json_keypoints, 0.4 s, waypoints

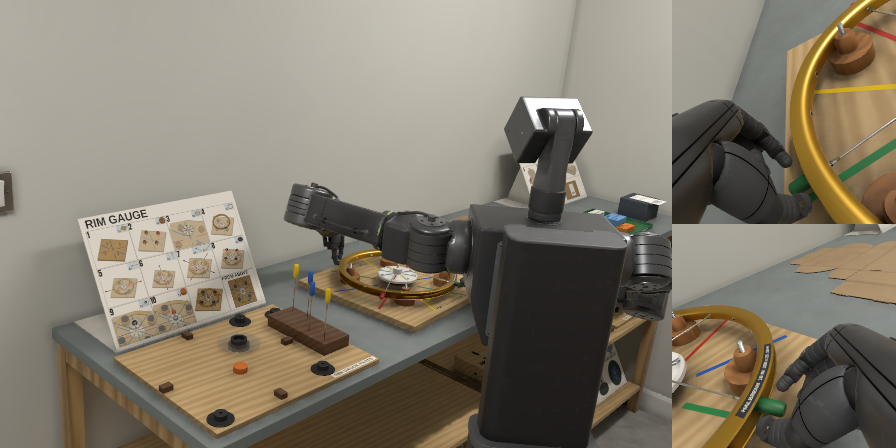R 524 71 57, 20 75 -63, 97 -26 0, 15, tips 13 20 104, 12 59 105, 5 37 61, -8 34 53, -18 33 48. L 613 408 62, -3 -12 -99, -97 23 0, 15, tips 12 -20 104, 13 -58 105, 6 -37 61, -8 -34 55, -18 -33 49. Base. Camera -1304 340 787, 95 4 -31, 6 -100 7
{"right": {"points": [499.6, -18.6, 133.1, 507.1, 75.5, 57.0, 540.6, 66.4, 57.0], "thumb": [12.7, 20.4, 104.2], "index": [12.5, 58.6, 104.9], "middle": [5.3, 36.6, 61.4], "ring": [-8.3, 34.2, 53.1], "little": [-18.3, 32.6, 48.2]}, "left": {"points": [615.6, 423.2, 180.6, 595.7, 412.3, 61.5, 629.4, 404.3, 61.6], "thumb": [12.4, -20.2, 104.4], "index": [12.9, -58.3, 105.1], "middle": [5.6, -36.5, 60.6], "ring": [-8.3, -33.5, 55.0], "little": [-18.1, -33.1, 48.5]}, "base": [0.0, 0.0, 0.000]}

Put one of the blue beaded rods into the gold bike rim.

{"right": {"points": [501.2, 0.1, 193.0, 503.0, 81.4, 103.1, 537.2, 81.4, 110.5], "thumb": [12.9, 21.0, 104.2], "index": [12.3, 58.4, 104.9], "middle": [5.2, 36.8, 62.0], "ring": [-8.3, 34.2, 55.1], "little": [-17.7, 32.6, 49.8]}, "left": {"points": [602.3, 391.6, 242.4, 605.9, 396.4, 121.3, 635.6, 379.5, 126.4], "thumb": [12.6, -20.2, 104.4], "index": [12.8, -58.2, 105.1], "middle": [5.5, -36.6, 62.1], "ring": [-8.3, -33.6, 55.4], "little": [-17.3, -33.1, 50.4]}}
